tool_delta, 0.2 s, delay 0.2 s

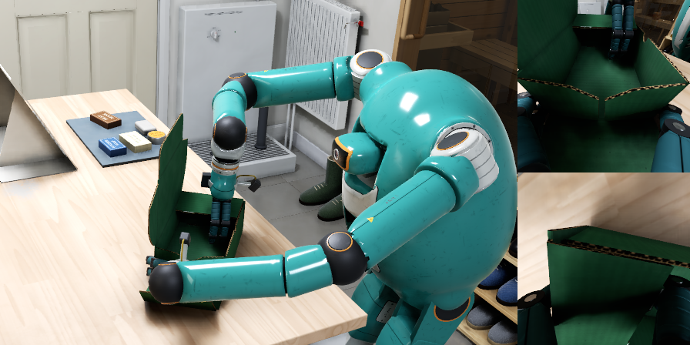R -31 878 1480, -8 100 3, 11 4 -99, 72, tips 0 -45 145, 12 44 146, -12 46 146. L -71 879 1297, 11 48 87, 99 2 -14, 126, tips 0 80 142, 12 -88 137, -12 -83 141. Base. Camera 900, 3 44 89, 100 -7 0

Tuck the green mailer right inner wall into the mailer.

R498497490489499510516t500494502i500511500m500503501 L500499504500500500500t500477508i500501500m500535510 B500500500
